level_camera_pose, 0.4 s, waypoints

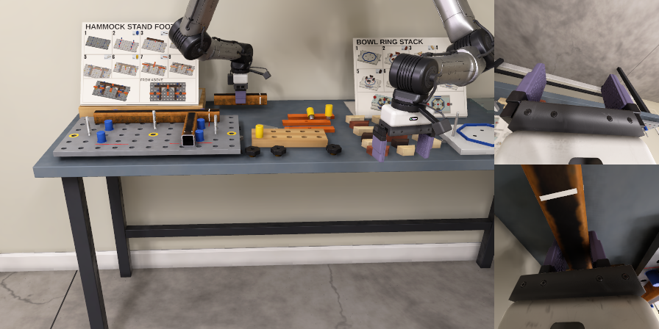R -24 542 1700, 0 100 0, 4 0 -100, 38. L 335 413 918, 0 100 0, -98 0 -20, 94. Base. Camera 593, 0 44 90, 100 0 0
R494636675500600500504500400038 L584603479500600500402500480094 B500500500

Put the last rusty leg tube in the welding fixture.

R494611670500600500503500400000
